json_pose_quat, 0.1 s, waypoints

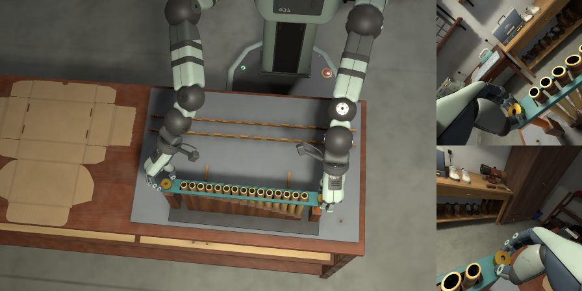R 695 -327 255, 34 22 -92, 53 -85 -1, 20, tips 11 21 104, 20 53 105, 6 54 106, -8 36 47. L 699 97 255, 1 -6 -100, -99 -13 0, 18, tips 19 -25 104, 21 -55 105, 5 -55 105, -8 -36 46. Base. Camera 1066 -74 1664, -33 -8 -94, -10 99 -5
{"right": {"position": [0.695, -0.327, 0.255], "rotation": [0.059, -0.942, -0.267, -0.196], "gripper": 0.020, "thumb": [0.011, 0.021, 0.104], "index": [0.020, 0.053, 0.105], "middle": [0.006, 0.054, 0.106], "ring": [-0.008, 0.036, 0.047]}, "left": {"position": [0.699, 0.097, 0.255], "rotation": [0.017, 0.752, -0.658, 0.023], "gripper": 0.018, "thumb": [0.019, -0.025, 0.104], "index": [0.021, -0.055, 0.105], "middle": [0.005, -0.055, 0.105], "ring": [-0.008, -0.036, 0.046]}, "base": [0.000, 0.000, 0.000]}

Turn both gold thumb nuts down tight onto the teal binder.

{"right": {"position": [0.696, -0.327, 0.255], "rotation": [0.056, -0.944, -0.256, -0.199], "gripper": 0.005, "thumb": [0.014, 0.028, 0.103], "index": [0.019, 0.050, 0.104], "middle": [0.006, 0.051, 0.105]}, "left": {"position": [0.698, 0.097, 0.255], "rotation": [0.019, 0.749, -0.662, 0.023], "gripper": 0.002, "thumb": [0.006, -0.047, 0.094], "index": [0.019, -0.045, 0.102], "middle": [0.005, -0.044, 0.100]}}
